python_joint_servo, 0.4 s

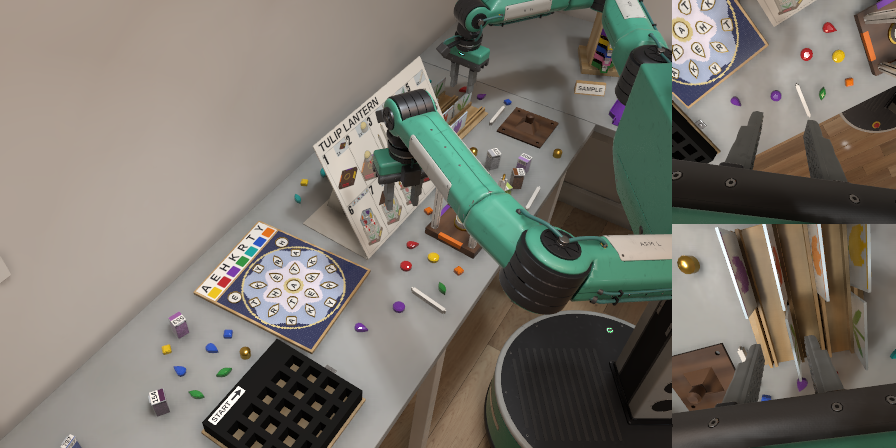R joints 94 96 -96 115 -90 89 -31, 403 -550 121, -1 1 -100, 76 -65 -2, 40. L joints 107 19 -95 86 -75 92 -9, 607 32 262, 0 1 -100, -97 -24 0, 40. Torso joints 586. Base. Camera 719 954 1176, 1 -68 -73, -100 -1 -1
right.servo_j([1.634, 1.682, -1.669, 2.008, -1.579, 1.546, -0.537])
right.gripper.move(0.040)
left.servo_j([1.865, 0.339, -1.658, 1.508, -1.304, 1.607, -0.163])
left.gripper.move(0.040)
torso.move(0.586)
base.move(0.000, 0.000, 0.000)

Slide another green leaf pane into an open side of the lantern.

right.servo_j([1.617, 1.670, -1.681, 1.980, -1.595, 1.518, -0.590])
